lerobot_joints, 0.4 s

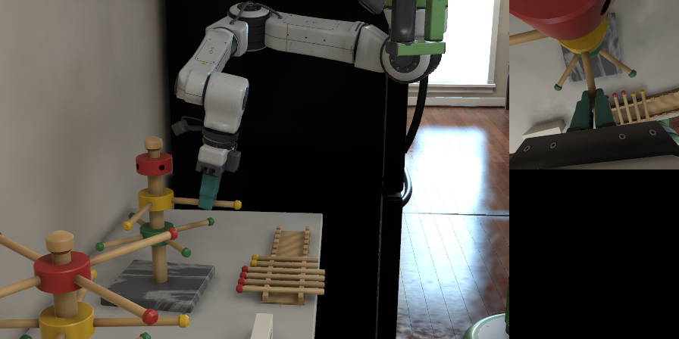R joints 39 99 -104 106 -97 75 94, 792 70 204, 19 -9 -98, -43 -90 0, 11. Torso joints 452. Base. Camera 1017 1441 671, -22 -93 -28, -97 23 -1
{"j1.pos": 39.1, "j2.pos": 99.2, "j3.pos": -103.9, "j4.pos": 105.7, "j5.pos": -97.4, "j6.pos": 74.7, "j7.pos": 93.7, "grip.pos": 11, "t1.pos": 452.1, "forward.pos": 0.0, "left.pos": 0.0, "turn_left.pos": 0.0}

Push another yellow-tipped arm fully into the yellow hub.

{"j1.pos": 33.2, "j2.pos": 100.8, "j3.pos": -106.7, "j4.pos": 100.6, "j5.pos": -95.1, "j6.pos": 81.1, "j7.pos": 92.1, "grip.pos": 0, "t1.pos": 452.1, "forward.pos": -0.1, "left.pos": -0.1, "turn_left.pos": 0.0}
